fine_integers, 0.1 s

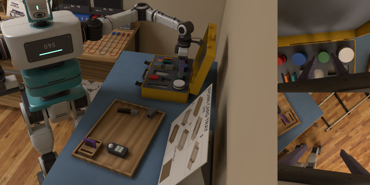R 372 -236 219, 0 0 -100, 0 -100 0, 128. L 282 635 101, 0 0 -100, 77 -63 0, 53. Base. Camera 1299 -187 934, -70 38 -60, 48 88 0
37198,-23606,21862,-31410,23,1,12800,28226,63480,10079,28386,13457,20,5345,0,0,0

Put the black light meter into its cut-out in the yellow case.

37187,-23628,21863,-31406,23,-2,12800,28868,62201,14519,28472,13267,29,5381,0,7,0
